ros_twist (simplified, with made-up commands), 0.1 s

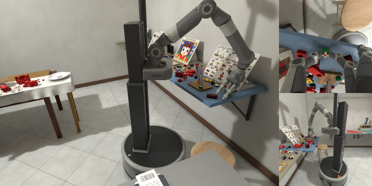R 577 0 817, -16 18 -97, -75 -66 0, 17, tips 0 -22 175, 30 105 171, 0 18 177, -30 106 171. Base. Camera 182 -1232 1427, -19 87 -45, 98 18 -7

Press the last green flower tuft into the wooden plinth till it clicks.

twist: {linear: {x: 0.015, y: -0.002, z: 0.143}, angular: {x: 0.05, y: -0.08, z: 0.34}}
gripper: {position: 0.002}
thumb: {thumb_x: 0.000, thumb_y: 0.000, thumb_z: 0.000}
index: {index_x: 0.000, index_y: -0.010, index_z: 0.003}
middle: {middle_x: 0.000, middle_y: 0.000, middle_z: 0.000}
ring: {ring_x: 0.000, ring_y: -0.021, ring_z: 0.004}
cmd_vel: {linear: {x: 0.000, y: 0.000}, angular: {z: 0.00}}
